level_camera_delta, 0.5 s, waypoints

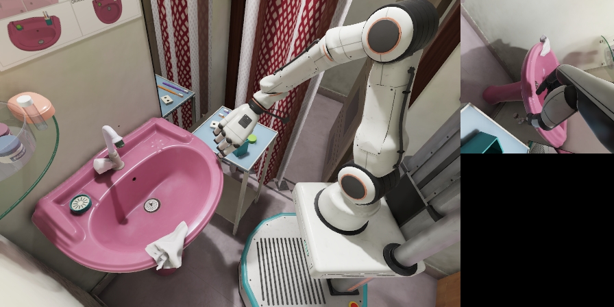R 31 730 660, -41 89 21, -48 -1 -88, 38, tips 21 25 177, 21 108 178, 9 62 105, -14 57 94, -31 56 85. Base. Camera 1572, 5 75 65, 100 -7 0

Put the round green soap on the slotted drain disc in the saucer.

R646543618519503537499t500500500i500500500m500500500r500500500l500500500 B500500500
